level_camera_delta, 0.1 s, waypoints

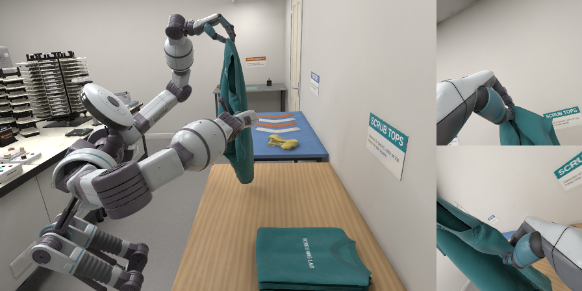R 68 328 1214, -25 26 93, 97 1 26, 0, tips 22 46 155, 30 65 156, 5 64 154. L 50 2 1308, 69 68 -25, -72 69 -11, 0, tips 20 -45 155, 29 -65 155, 3 -63 155. Base. Camera 763, -2 35 94, 100 7 0

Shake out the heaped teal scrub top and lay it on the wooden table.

R501500500t504542481i498472487m501490494 L500500501500500501501t506458481i500525488m504514492
